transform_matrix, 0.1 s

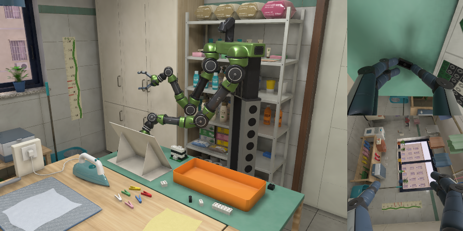R 608 -355 464, 97 -24 0, 0 0 100, 106, tips 0 -63 146, 12 61 147, -12 61 147. L 643 -39 23, 7 -16 -98, 87 49 -1, 24, tips 0 21 144, 12 -23 147, -12 -17 145. Base. Camera 889 1830 840, -23 -93 -29, -97 25 0
right matrix: 0.245 -0.003 0.970 0.608 0.970 0.001 -0.245 -0.355 0.000 1.000 0.003 0.464; gripper: 0.106; thumb: 0.000 -0.063 0.146; index: 0.012 0.061 0.147; middle: -0.012 0.061 0.147
left matrix: -0.482 0.873 0.075 0.643 0.859 0.487 -0.156 -0.039 -0.172 -0.011 -0.985 0.023; gripper: 0.024; thumb: 0.000 0.021 0.144; index: 0.012 -0.023 0.147; middle: -0.012 -0.017 0.145
base: 0.000 0.000 0.000

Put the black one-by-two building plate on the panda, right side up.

right matrix: 0.245 -0.003 0.969 0.608 0.969 0.002 -0.245 -0.355 -0.001 1.000 0.003 0.464
left matrix: -0.558 0.810 0.181 0.643 0.743 0.585 -0.325 -0.038 -0.369 -0.047 -0.928 0.026; gripper: 0.009; thumb: 0.000 0.017 0.143; index: 0.012 -0.016 0.145; middle: -0.012 -0.018 0.145
base: 0.000 0.000 -0.001
